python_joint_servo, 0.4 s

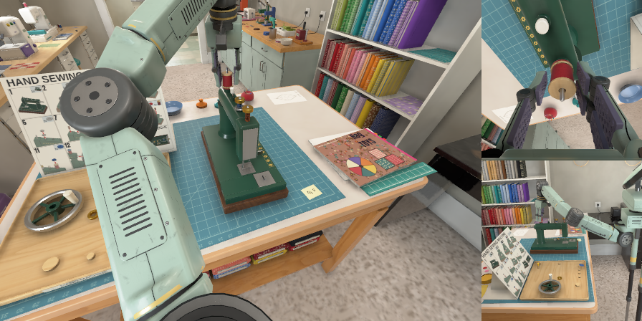R joints -19 116 72 61 79 108 152, 811 -162 261, 17 -6 -98, 34 94 0, 38. Torso joints 616. Base. Head -17 43. Camera 235 -24 481, 70 -22 -68, -30 -96 0
arm.servo_j([-0.336, 2.025, 1.265, 1.069, 1.382, 1.876, 2.654])
arm.gripper.move(0.038)
torso.move(0.616)
base.move(0.000, 0.000, 0.000)
head.move(-0.300, 0.752)

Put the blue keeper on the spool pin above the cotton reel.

arm.servo_j([-0.384, 2.087, 1.226, 1.083, 1.306, 1.927, 2.282])
arm.gripper.move(0.043)
